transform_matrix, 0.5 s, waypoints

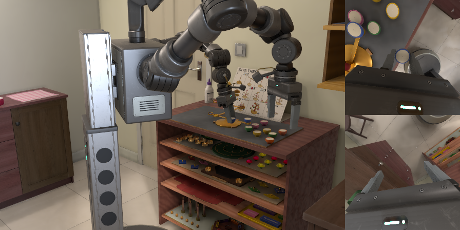R 382 -495 270, 0 0 -100, 0 100 0, 110. L 497 71 92, 18 -20 -96, -74 -68 0, 37. Base. Camera -263 -1435 619, 29 91 -29, 95 -30 -2
right matrix: -1.000 0.000 -0.001 0.382 0.000 1.000 0.001 -0.495 0.001 0.001 -1.000 0.270; gripper: 0.110
left matrix: 0.650 -0.737 0.184 0.497 -0.711 -0.675 -0.195 0.071 0.268 -0.004 -0.963 0.092; gripper: 0.037
base: 0.000 0.000 0.000

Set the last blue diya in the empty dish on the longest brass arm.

right matrix: -1.000 0.000 0.000 0.382 0.000 1.000 0.000 -0.495 0.000 0.000 -1.000 0.271
left matrix: 0.657 -0.731 0.182 0.449 -0.705 -0.682 -0.194 0.229 0.266 0.000 -0.964 0.112; gripper: 0.032
base: 0.000 0.000 -0.001
